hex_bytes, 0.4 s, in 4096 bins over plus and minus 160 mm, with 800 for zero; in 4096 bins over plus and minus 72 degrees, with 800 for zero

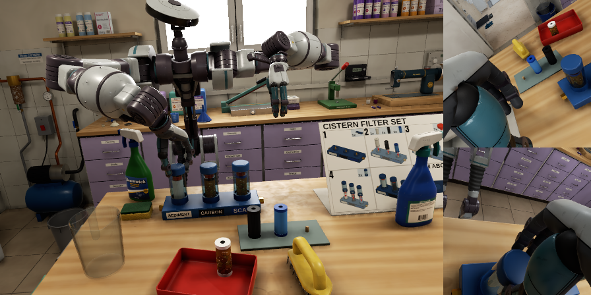R -173 360 940, -2 100 0, 51 1 86, 49, tips 21 24 153, 31 94 154, 6 93 154. L 183 227 1109, -1 100 0, -3 0 100, 46, tips 21 -25 153, 30 -91 155, 6 -91 154. Base. Camera 522, -2 31 95, 100 7 0

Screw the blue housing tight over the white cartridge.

80380380E7F87FBCE8B628008008008017FE7F47F980D7FA8008008008008008009D7800800800800800800800800800800800800
